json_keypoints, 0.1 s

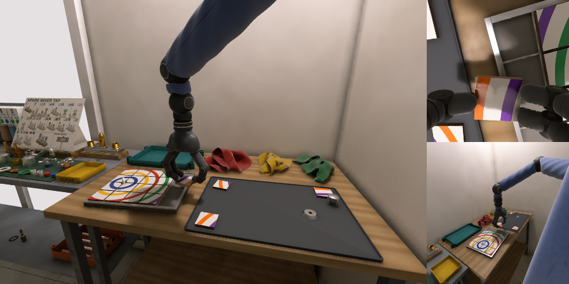R 680 -146 65, 0 -1 -100, -13 99 -1, 46, tips 0 -35 159, 15 33 160, -15 33 160. Base. Camera 225 -571 390, 79 54 -29, 56 -83 -1
{"arm": {"points": [680.1, -145.0, 185.3, 684.3, -178.6, 65.6, 675.9, -113.2, 65.1], "thumb": [0.0, -35.2, 159.0], "index": [15.2, 33.3, 160.1], "middle": [-15.2, 33.2, 160.2]}, "base": [0.0, 0.0, 0.000]}

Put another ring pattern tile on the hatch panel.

{"arm": {"points": [662.7, -116.9, 170.0, 672.1, -141.4, 50.2, 653.6, -93.9, 49.9], "thumb": [0.0, -30.4, 157.1], "index": [15.2, 30.2, 159.1], "middle": [-15.2, 30.1, 159.2]}}
